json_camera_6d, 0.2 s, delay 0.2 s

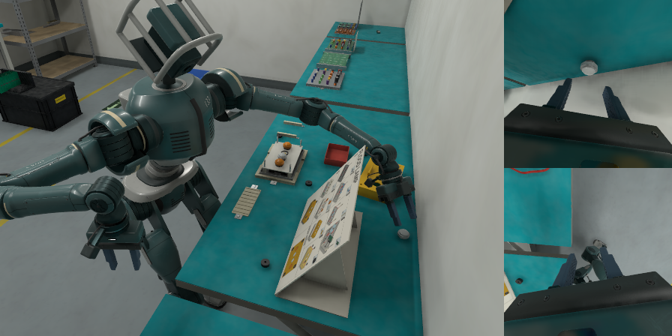R -299 226 844, -1 82 57, -100 -1 0, 44. L 477 157 1116, 31 95 -3, 87 -27 41, 58. Base. Camera 826, 2 -82 -57
{"right": {"position": [-0.299, 0.226, 0.844], "rotation": [-0.006, 0.570, -0.822, -1.000, -0.011, 0.000], "gripper": 0.044}, "left": {"position": [0.477, 0.157, 1.116], "rotation": [-0.380, 0.154, 0.912, 0.873, -0.268, 0.408], "gripper": 0.058}, "base": [0.000, 0.000, 0.000]}

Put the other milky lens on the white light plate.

{"right": {"position": [-0.299, 0.226, 0.844], "rotation": [-0.006, 0.570, -0.822, -1.000, -0.011, 0.000], "gripper": 0.044}, "left": {"position": [0.478, 0.176, 1.124], "rotation": [-0.383, 0.147, 0.912, 0.873, -0.266, 0.410], "gripper": 0.058}, "base": [0.000, 0.000, 0.000]}
